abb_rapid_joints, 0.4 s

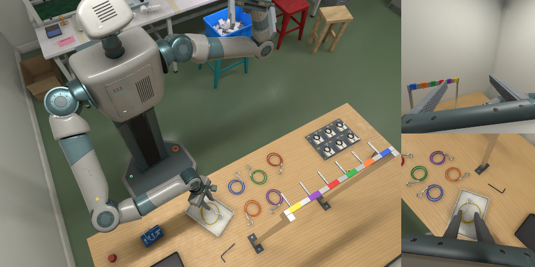R joints 57 16 -88 101 40 -77 -123, 558 55 148, 30 17 -94, 50 -87 0, 36. L joints 31 65 63 134 -62 89 36, 319 396 823, 79 -61 -7, -58 -78 22, 128. Torso joints 872. Camera 803 -152 1374, -41 28 -87, 58 81 -1
T_ROB_R: MoveAbsJ [56.9,15.7,-88.5,101.0,40.5,-77.4,-122.7], vmax, fine, tool0;
T_ROB_R: g_MoveTo 35.9;
T_ROB_L: MoveAbsJ [31.5,64.8,62.6,133.8,-62.0,89.2,35.5], vmax, fine, tool0;
T_ROB_L: g_MoveTo 128.0;
Set_torso [872.1];

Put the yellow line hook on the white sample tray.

Stop;
